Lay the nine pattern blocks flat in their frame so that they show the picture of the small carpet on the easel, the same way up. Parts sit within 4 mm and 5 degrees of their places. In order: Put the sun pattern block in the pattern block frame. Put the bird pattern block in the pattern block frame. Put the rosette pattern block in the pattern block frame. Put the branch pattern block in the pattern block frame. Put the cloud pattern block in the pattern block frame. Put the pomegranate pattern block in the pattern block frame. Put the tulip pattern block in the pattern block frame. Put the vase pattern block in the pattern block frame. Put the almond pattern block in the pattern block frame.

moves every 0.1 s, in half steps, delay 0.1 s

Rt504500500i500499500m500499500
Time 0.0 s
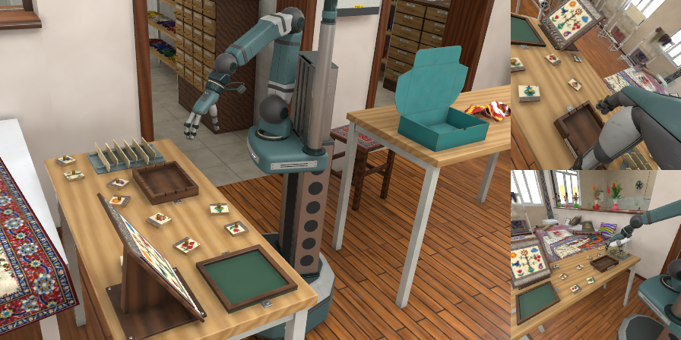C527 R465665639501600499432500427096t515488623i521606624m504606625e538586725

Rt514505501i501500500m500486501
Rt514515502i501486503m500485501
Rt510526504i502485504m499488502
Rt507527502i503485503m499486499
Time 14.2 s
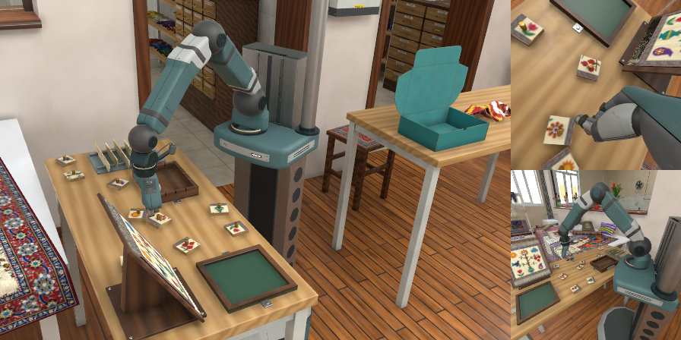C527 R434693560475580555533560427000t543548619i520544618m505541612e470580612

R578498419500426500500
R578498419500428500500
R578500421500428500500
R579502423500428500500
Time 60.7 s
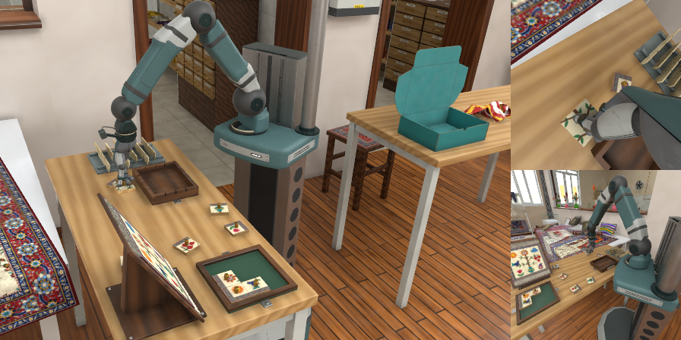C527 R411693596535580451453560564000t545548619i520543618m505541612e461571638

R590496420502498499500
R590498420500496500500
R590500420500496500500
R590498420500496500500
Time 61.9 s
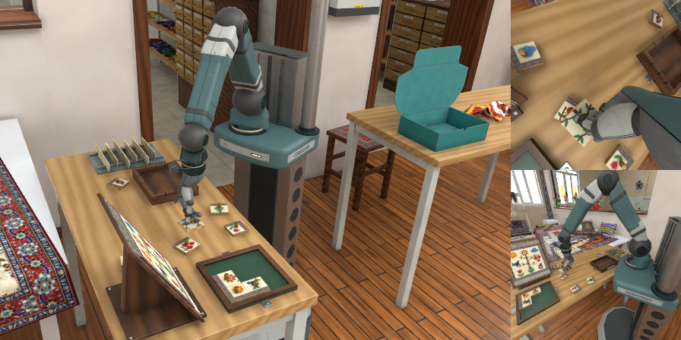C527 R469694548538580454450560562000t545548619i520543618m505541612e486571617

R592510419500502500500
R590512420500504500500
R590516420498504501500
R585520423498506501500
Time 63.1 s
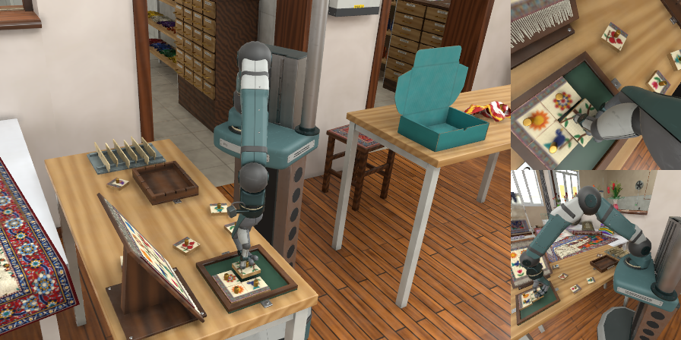C527 R507704516535580451454560565000t545548619i520543618m505541612e503589594

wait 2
R500504500502504499500
R502508499502506499500
R502510499
R499508498500502500500
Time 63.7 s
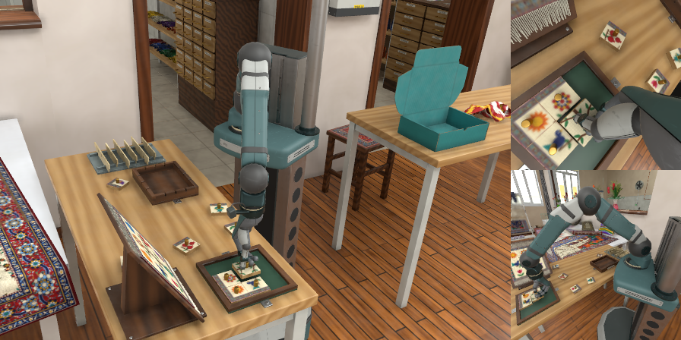C527 R507705516534580451455560567000t545548619i520543618m505541612e503590593

R499506496
R498506494
R498508494
R499510496
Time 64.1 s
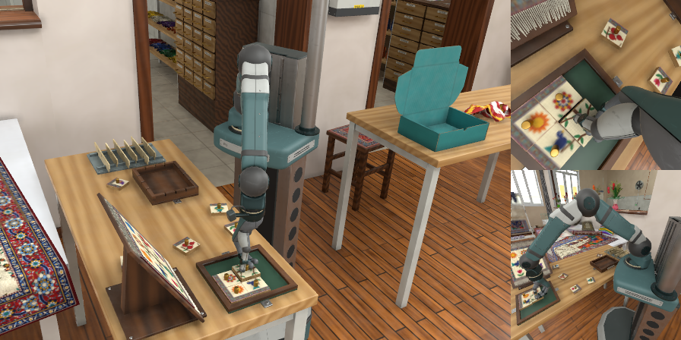C527 R507707515533580451456560567000t545548619i520543618m505541612e503592592

R499510496
R499508498
hold
hold
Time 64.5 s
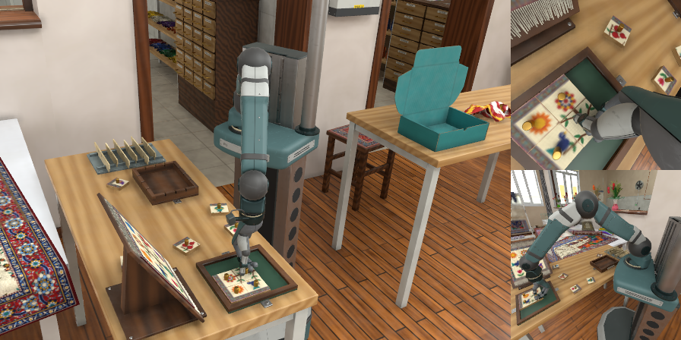C527 R507709514533580451456560567000t545548619i520543618m505541612e503593591

Rt503500499
hold
hold
Rt502501499
Rt503501499
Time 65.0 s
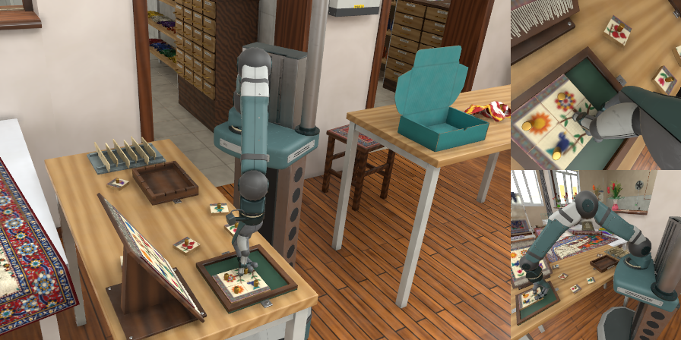C527 R507709514533580451456560567000t548548618i520543618m505541612e503593591

hold
Rt501500500
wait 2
R500498500
R501494502
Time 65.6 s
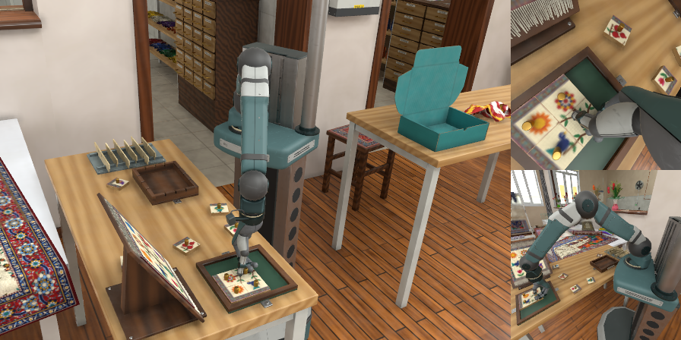C527 R507709514533580451456560567000t551549617i520543618m505541612e503593591

R501486502
R499478503
R485470511500504500500
R468464525500508500500
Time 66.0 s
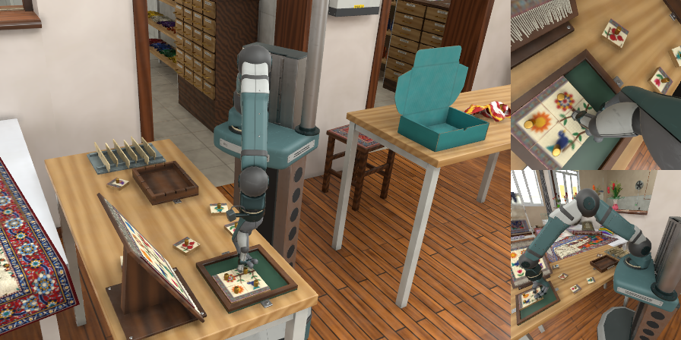C527 R506705514533580450456560567000t551549617i520543617m505541612e503591592

R444466541500516500500
R424474553500522500500
R408484556500528500500
R403490551500530500500
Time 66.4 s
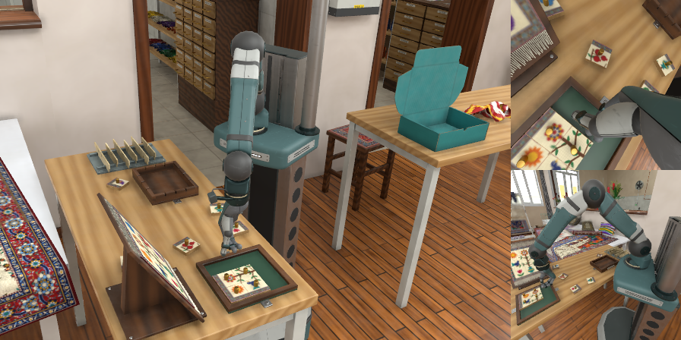C527 R493699523527580446465560572000t551549617i520543617m505541612e498584599

R397494540502530499500
R392496529502530499500
R388500518500532500500
R387502506500532500500
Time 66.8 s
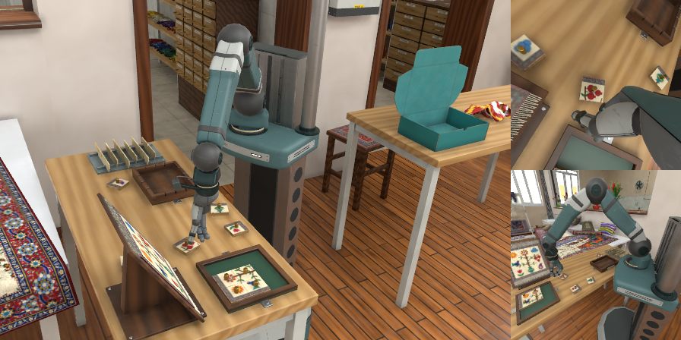C527 R470698530514580442481560578000t551549617i520543617m505541612e489580604

R389504493500530500500
R388508483500528500500
R394512476498526501500
R406514473498522501500
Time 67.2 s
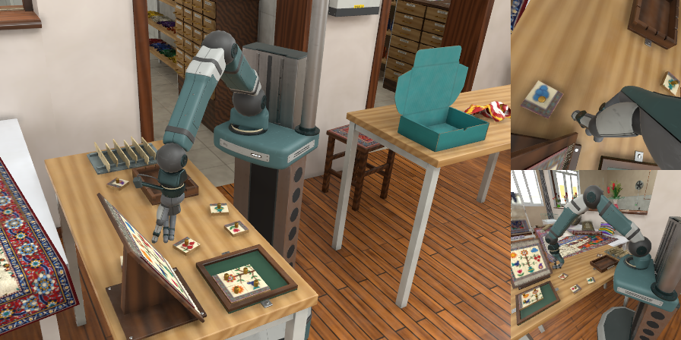C527 R447699528502580440498560580000t551549617i520543617m505541612e478585602

R425516475498516501500
R443518480500512500500
R466518485500508500500
R483516493498504501500
